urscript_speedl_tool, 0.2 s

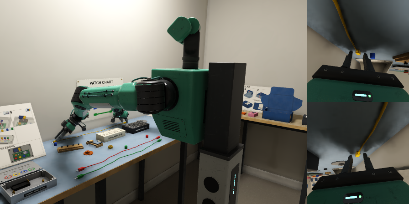R -223 480 1699, 22 72 66, -94 -2 33, 34. L -580 481 1264, -61 70 -37, 51 -1 -86, 34. Base. Camera 504, 0 18 98, 100 -3 0

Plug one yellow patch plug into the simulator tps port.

speedl(in_tool([0.011, -0.004, 0.034, 0.00, 0.00, 0.00]), a=5) # right
rq_move(177) # right
speedl(in_tool([0.014, 0.003, 0.034, 0.00, 0.00, 0.00]), a=5) # left
rq_move(177) # left
set_base([0.000, 0.000, 0.00])
